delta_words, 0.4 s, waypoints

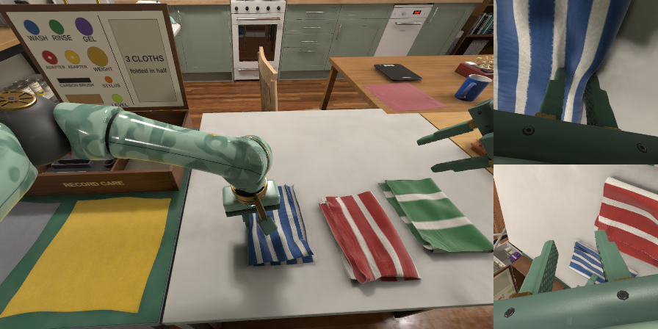R 334 241 262, -29 82 50, 41 58 -71, 43. L 18 440 240, 9 100 2, -99 9 -11, 22. Base. Head 0 46. Camera 1215, 0 72 70, 100 0 0

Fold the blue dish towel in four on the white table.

R right 0 tipaway 0 L right 3 down 2 away 1 tipaway 0 close 7 B500500500
